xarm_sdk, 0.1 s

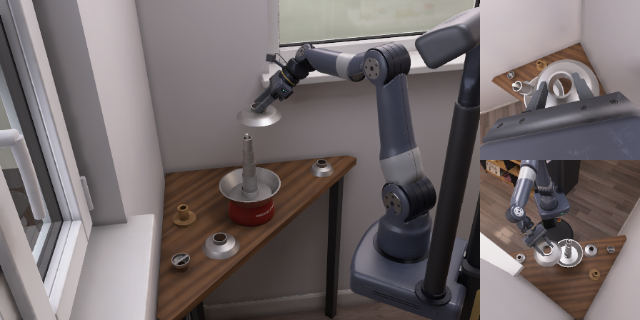R 595 -148 344, 63 36 -68, 49 -87 0, 51. Camera -154 1199 1102, 45 -72 -53, -87 -49 -6
arm.set_servo_cartesian([594.8, -148.2, 343.9, -179.6, -46.8, 29.2])
arm.set_gripper_position(392)

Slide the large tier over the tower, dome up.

arm.set_servo_cartesian([590.1, -104.1, 370.9, -179.6, -46.9, 29.3])
arm.set_gripper_position(316)
